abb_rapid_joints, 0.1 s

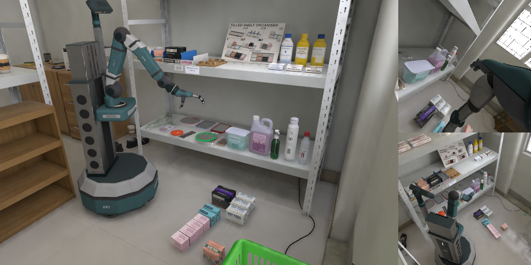R joints 7 10 135 -20 11, 563 -38 727, 33 8 -94, 92 -27 30, 96, tips 15 -36 106, 21 130 107, 4 130 108. Torso joints 347. Base. Camera 683 -1653 1253, -4 92 -40, 100 4 -1
MoveAbsJ [6.8,10.4,134.9,-20.4,11.2], vmax, fine, tool0;
g_MoveTo 96.0;
Set_thumb [14.8,-36.3,106.3];
Set_index [21.2,129.7,106.9];
Set_middle [3.9,130.5,108.2];
Set_torso [346.9];
Set_base [0.0,0.0,0.0];

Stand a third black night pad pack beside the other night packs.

MoveAbsJ [8.5,23.0,134.1,-31.9,14.8], vmax, fine, tool0;
Set_thumb [14.6,-36.2,106.5];
Set_index [21.1,130.3,107.0];
Set_middle [4.0,130.8,107.6];
Set_base [-0.1,0.0,0.0];
